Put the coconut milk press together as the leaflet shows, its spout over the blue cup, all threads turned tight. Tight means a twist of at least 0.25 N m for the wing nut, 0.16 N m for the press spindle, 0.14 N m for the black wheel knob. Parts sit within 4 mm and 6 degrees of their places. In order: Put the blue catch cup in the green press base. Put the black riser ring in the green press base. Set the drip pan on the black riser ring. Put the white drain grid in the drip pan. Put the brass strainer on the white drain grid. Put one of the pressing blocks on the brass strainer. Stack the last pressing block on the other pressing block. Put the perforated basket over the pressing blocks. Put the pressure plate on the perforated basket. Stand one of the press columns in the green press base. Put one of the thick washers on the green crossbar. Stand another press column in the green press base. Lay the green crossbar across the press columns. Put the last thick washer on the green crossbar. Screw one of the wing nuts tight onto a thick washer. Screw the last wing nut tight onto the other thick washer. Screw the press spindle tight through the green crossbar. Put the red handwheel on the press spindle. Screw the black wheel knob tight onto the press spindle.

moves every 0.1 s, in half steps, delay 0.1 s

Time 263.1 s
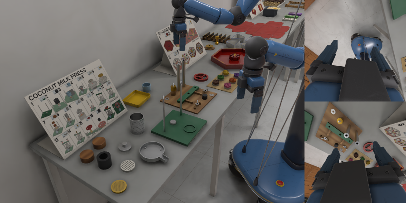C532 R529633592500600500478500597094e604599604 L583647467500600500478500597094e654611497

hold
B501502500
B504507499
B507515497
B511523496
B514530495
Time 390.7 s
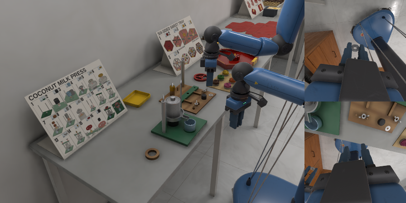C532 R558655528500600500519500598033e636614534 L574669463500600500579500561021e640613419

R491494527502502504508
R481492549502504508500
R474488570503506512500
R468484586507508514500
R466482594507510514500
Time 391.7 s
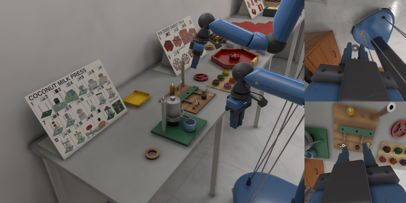C532 R544648567478597508532499595041e631613539 L574669463500600500579500561021e640613419

R466484594506510517500
R470488585505510515500
R476494574504508513500
R480500559504506513500
R483506544505504511500
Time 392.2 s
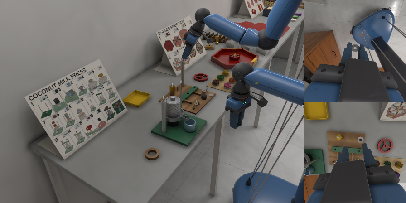C532 R536645590466593515539500592041e625611545 L574669463500600500579500561021e640613419

R489510528503504507500
R494510514
R498504505501502502500
R500500500
hold
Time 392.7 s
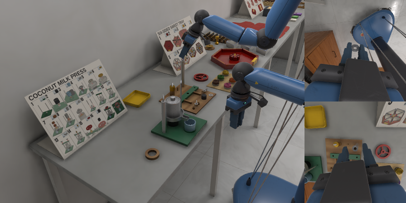C532 R534647596462591517542500591041e624611547 L574669463500600500579500561021e640613419

hold
R497504499
R495506498
R495506498
R496506500
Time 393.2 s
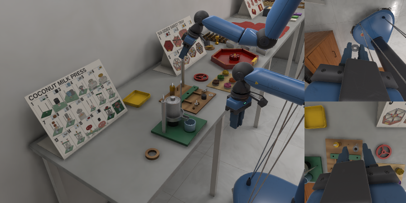C532 R533648595462591518542500591041e624611547 L574669463500600500579500561021e640613419

R498514501
R498526501
R500542500
R500554500
R502554499
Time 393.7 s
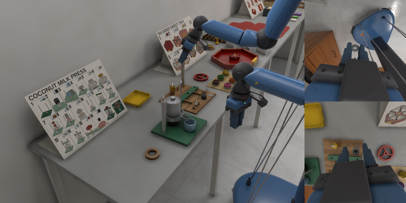C532 R532656596462591517542500591041e624611547 L574669463500600500579500561021e640613419

R502544499501500502500
R500530500
R500518500
R500508500
hold
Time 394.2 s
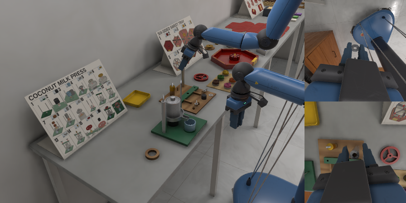C532 R532665595461591518542500591041e625611546 L574669463500600500579500561021e640613419

hold
R500498500500500500469
hold
hold
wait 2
R500500500
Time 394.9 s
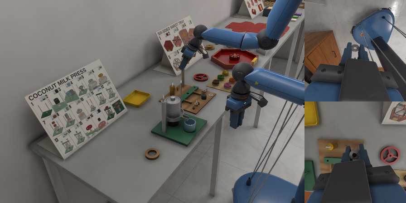C532 R532665595461590518542500591023e625611546 L574669463500600500579500561021e640613419

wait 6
R498500501
hold
hold
hold
R500492500
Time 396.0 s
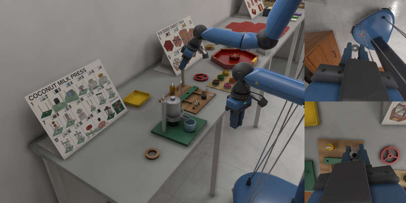C532 R532665596462591518542500591023e625611547 L574669463500600500579500561021e640613419

R500480500
R499456498
R498436492500498500500
R495426467500496500500
R490424438500494500500
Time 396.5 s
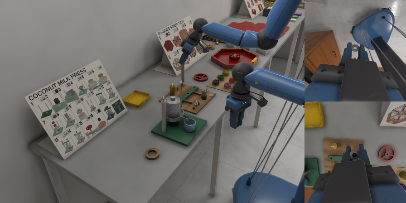C532 R532655594461591517541500591023e625611546 L574669464500600500579500561021e640613419

R488428419501492502500
R487432413501492502500
R485436409500492500500
R485440409500492500500
R487440409500492500500
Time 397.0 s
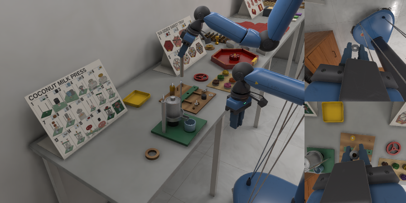C532 R528636571460590515535500594023e624612542 L574669463500600500579500561021e640613419

R486440407498492501500
R486440407498492501500
R486440407500492500500
R486440407500492500500
R487442409498494501500
